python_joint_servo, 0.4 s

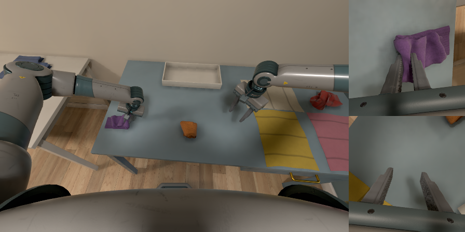R joints 86 57 -108 119 -103 72 -59, 502 -313 988, 1 0 -100, 84 55 1, 60. L joints 75 31 -118 96 63 -80 74, 550 282 845, 2 41 -91, 5 91 41, 18. Torso joints 871. Base. Head 0 58. Camera 125 -2 1581, 53 0 -85, 0 -100 0
right.servo_j([1.495, 1.002, -1.880, 2.070, -1.802, 1.260, -1.036])
right.gripper.move(0.060)
left.servo_j([1.315, 0.545, -2.059, 1.684, 1.093, -1.398, 1.296])
left.gripper.move(0.018)
torso.move(0.871)
base.move(0.000, 0.000, 0.000)
head.move(0.000, 1.011)

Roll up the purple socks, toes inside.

left.servo_j([1.314, 0.547, -2.060, 1.683, 1.090, -1.398, 1.295])
left.gripper.move(0.006)
head.move(0.002, 1.011)
